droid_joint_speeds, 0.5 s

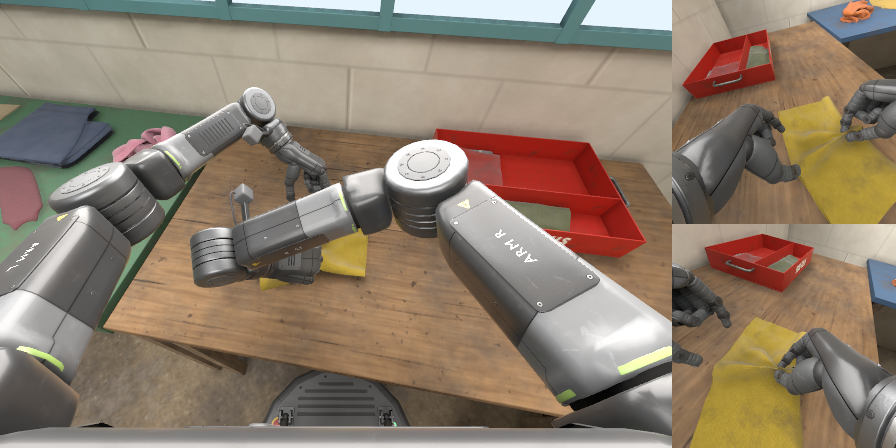R joints 82 -16 -109 84 -111 115 25, 381 65 848, 47 -1 -88, -4 -100 -2, 0, tips 15 39 124, 17 54 124, 7 45 63, -10 43 56, -22 42 51. L joints 74 18 -75 51 115 -85 -53, 500 61 876, -42 -1 -91, -1 100 0, 39, tips 15 -9 125, 15 -84 126, 6 -43 74, -10 -40 66, -21 -39 60. Torso joints 289. Base. Head 0 52. Camera 89 2 1370, 58 0 -82, 0 -100 0

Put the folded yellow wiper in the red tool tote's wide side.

[0.07, -0.01, 0.01, 0.01, 0.08, 0.02, 0.00, 1.00, 0.000, 0.000, 0.000, 0.000, 0.000, 0.000, 0.000, 0.000, 0.000, 0.000, 0.000, 0.000, 0.000, 0.000, 0.000, 0.00, 0.00, 0.00, 0.00, 0.00, 0.00, 0.00, 0.59, 0.000, 0.000, 0.000, 0.000, 0.000, 0.000, 0.000, 0.000, 0.000, 0.000, 0.000, 0.000, 0.000, 0.000, 0.000, -0.001, 0.000, 0.000, 0.000, 0.00, 0.00]
